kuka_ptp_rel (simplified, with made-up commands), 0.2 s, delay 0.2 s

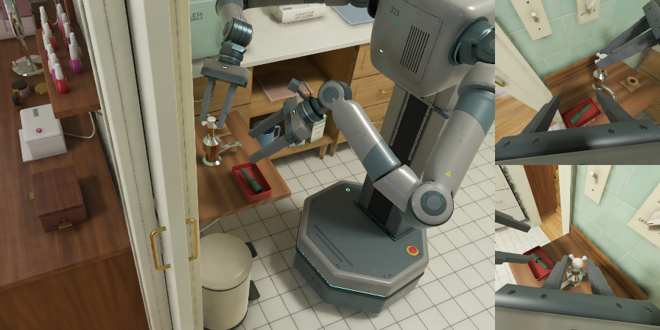R joints 68 51 -70 119 -125 59 34, 672 -162 1016, 58 41 -71, 58 -82 0, 46. L joints 56 24 -62 124 -148 85 47, 622 -20 1011, 62 -40 -67, -55 -84 0, 90. Torso joints 744. Camera 1185 729 1858, -42 -58 -70, -83 55 5

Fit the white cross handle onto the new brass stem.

R: PTP_REL {A1 -0.38, A2 -0.27, A3 -0.36, A4 -1.10, A5 0.75, A6 -0.40, A7 -1.03}
R: GRIP(36.3)
L: PTP_REL {A1 0.01, A2 -0.01, A3 0.00, A4 -0.05, A5 0.02, A6 -0.02, A7 -0.02}
